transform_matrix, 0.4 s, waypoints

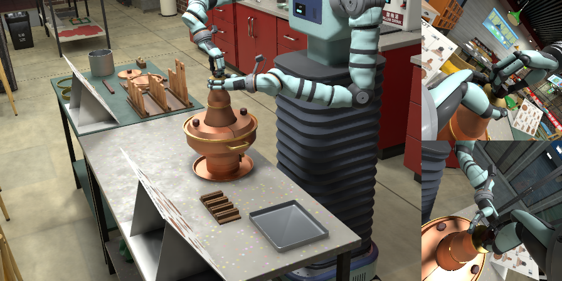R 431 1 1124, 0 -1 -100, -16 99 -1, 18, tips 12 25 104, 18 56 105, 4 54 104. L 430 1 1104, 25 -97 -4, -96 -25 9, 51, tips 13 -7 104, 18 -71 105, 4 -71 106. Base. Camera 1073 1561 1687, -32 -84 -44, -92 39 -7
right matrix: -0.987 -0.160 -0.001 0.431 -0.160 0.987 -0.007 0.001 0.002 -0.007 -1.000 1.124; gripper: 0.018; thumb: 0.012 0.025 0.104; index: 0.018 0.056 0.105; middle: 0.004 0.054 0.104
left matrix: 0.096 -0.963 0.251 0.430 -0.014 -0.254 -0.967 0.001 0.995 0.089 -0.037 1.104; gripper: 0.051; thumb: 0.013 -0.007 0.104; index: 0.018 -0.071 0.105; middle: 0.004 -0.071 0.106
base: 0.000 0.000 0.000

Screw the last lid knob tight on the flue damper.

right matrix: -0.923 0.386 -0.004 0.431 0.386 0.923 0.001 0.001 0.004 -0.001 -1.000 1.123; gripper: 0.003; thumb: 0.015 0.042 0.099; index: 0.017 0.045 0.101; middle: 0.004 0.051 0.103
left matrix: 0.095 -0.963 0.252 0.430 -0.013 -0.255 -0.967 0.001 0.995 0.089 -0.036 1.104; gripper: 0.037; thumb: 0.014 -0.027 0.103; index: 0.017 -0.055 0.103; middle: 0.004 -0.065 0.105
